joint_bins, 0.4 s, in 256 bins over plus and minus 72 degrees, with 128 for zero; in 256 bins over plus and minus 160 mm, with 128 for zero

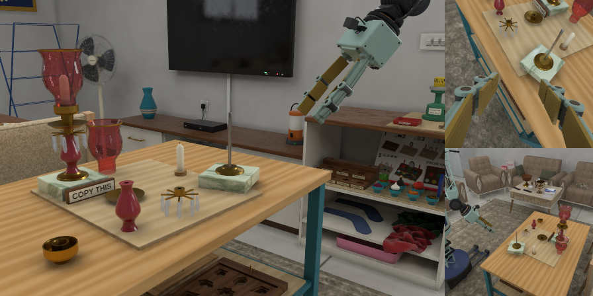R joints 9 40 136 117 37 3, 697 79 222, 42 48 -77, 78 -62 4, 79. Torso joints 229. Base. Camera 247 1016 390, 60 -76 -26, -79 -62 0

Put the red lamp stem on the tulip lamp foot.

114 134 120 133 129 134 112 128 128 128 128
